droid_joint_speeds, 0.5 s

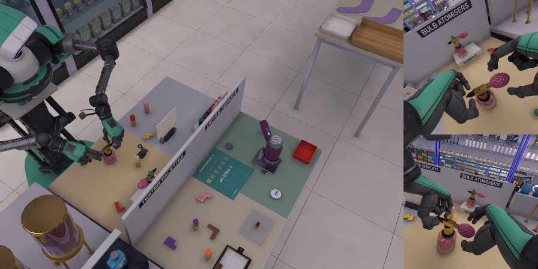R joints 85 60 -85 114 27 -37 91, 600 -109 106, 36 47 -81, 92 -4 39, 50, tips 15 14 124, 24 80 125, 6 79 125, -10 40 65, -22 39 59. L joints 103 25 -96 87 66 -57 68, 613 -20 90, -2 -22 -98, -99 12 -1, 13, tips 17 -27 106, 17 -67 107, 7 -44 74, -10 -40 66, -21 -39 60. Torso joints 224. Base. Camera 1459 -640 1397, -32 54 -78, 84 54 3

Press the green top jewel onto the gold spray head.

[0.07, 0.10, 0.02, 0.09, 0.15, -0.02, -0.09, 0.47, 0.000, 0.000, 0.000, 0.000, 0.000, 0.000, 0.000, 0.000, 0.000, 0.000, 0.000, 0.000, 0.000, 0.000, 0.000, 0.16, 0.02, 0.08, -0.03, 0.21, -0.13, -0.13, 0.86, 0.000, 0.000, 0.000, 0.000, 0.000, 0.000, 0.000, 0.000, 0.000, 0.000, 0.000, 0.000, 0.000, 0.000, 0.000, 0.000, 0.000, 0.000, 0.000]
